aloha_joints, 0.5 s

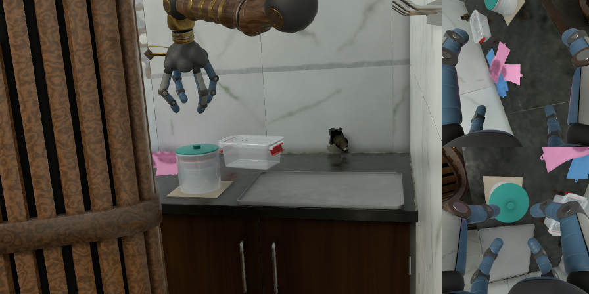R joints -62 -41 46 133 18 -90 100, 421 -328 270, 25 -7 -97, 30 -94 14, 80, tips 0 -50 179, 49 0 179, 0 49 179, -50 1 179. L joints 27 6 -19 99 51 -103 -18, 583 114 294, 4 -73 -68, -91 26 -32, 195, tips 0 110 179, 110 0 179, 0 -110 179, -110 0 179. Torso joints 741. Base. Camera -1054 -153 456, 96 -16 -21, -18 -98 -8
[0.468, 0.112, -0.336, 1.732, 0.886, -1.805, -0.313, 1.00, 0.000, 0.110, 0.179, 0.110, 0.000, 0.179, 0.000, -0.110, 0.179, -0.110, 0.000, 0.179, -1.079, -0.710, 0.809, 2.325, 0.318, -1.573, 1.739, 0.41, 0.000, -0.050, 0.179, 0.049, 0.000, 0.179, 0.000, 0.049, 0.179, -0.050, 0.001, 0.179, 0.741, 0.000, 0.000, 0.000]

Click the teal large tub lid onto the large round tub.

[0.468, 0.111, -0.336, 1.734, 0.885, -1.805, -0.312, 1.00, 0.000, 0.110, 0.179, 0.110, 0.000, 0.179, 0.000, -0.110, 0.179, -0.110, 0.000, 0.179, -1.068, -0.720, 0.796, 2.345, 0.304, -1.564, 1.747, 0.41, 0.000, -0.050, 0.179, 0.049, 0.000, 0.179, 0.000, 0.050, 0.179, -0.050, 0.001, 0.179, 0.741, 0.000, 0.000, 0.000]
